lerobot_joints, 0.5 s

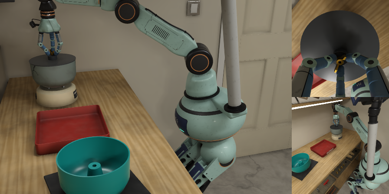R joints 18 40 36 3 95 141, 587 -187 234, 0 -1 -100, -93 -37 0, 22, tips 0 -18 147, 17 10 146, -16 10 147. Torso joints 209. Base. Camera 568 1246 585, -26 -89 -38, -96 28 0
{"j1.pos": 18.2, "j2.pos": 39.6, "j3.pos": 35.5, "j4.pos": 2.9, "j5.pos": 94.8, "j6.pos": 140.7, "grip.pos": 15, "thumb_x.pos": 0.0, "thumb_y.pos": -18.0, "thumb_z.pos": 146.6, "index_x.pos": 17.2, "index_y.pos": 10.0, "index_z.pos": 146.3, "middle_x.pos": -16.4, "middle_y.pos": 9.8, "middle_z.pos": 146.8, "t1.pos": 208.8, "forward.pos": 0.0, "left.pos": 0.0, "turn_left.pos": 0.0}

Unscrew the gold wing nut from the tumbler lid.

{"j1.pos": 18.2, "j2.pos": 39.6, "j3.pos": 35.6, "j4.pos": 3.0, "j5.pos": 94.8, "j6.pos": 138.9, "grip.pos": 10, "thumb_x.pos": 0.0, "thumb_y.pos": -15.0, "thumb_z.pos": 145.3, "index_x.pos": 13.2, "index_y.pos": 7.5, "index_z.pos": 144.9, "middle_x.pos": -11.7, "middle_y.pos": 6.2, "middle_z.pos": 144.5, "t1.pos": 208.8, "forward.pos": -0.1, "left.pos": 0.0, "turn_left.pos": 0.0}
